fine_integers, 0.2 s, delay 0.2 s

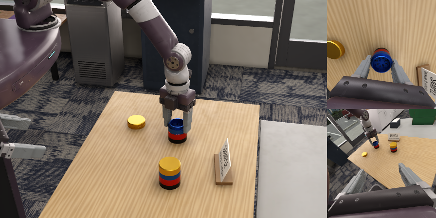R 241 -242 222, 58 65 -50, 69 -71 -12, 94. L 502 117 52, 0 0 -100, 95 -32 0, 57. Base. Camera 729 -942 807, -21 81 -54, 97 24 -2
24142,-24184,22211,-22262,-8192,-12145,9400,50247,11703,5182,25527,18238,-4,5691,0,0,0

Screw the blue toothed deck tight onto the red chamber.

24165,-24154,22213,-22271,-8205,-12148,9400,50030,11818,4614,30972,4991,106,4699,-2,-13,0
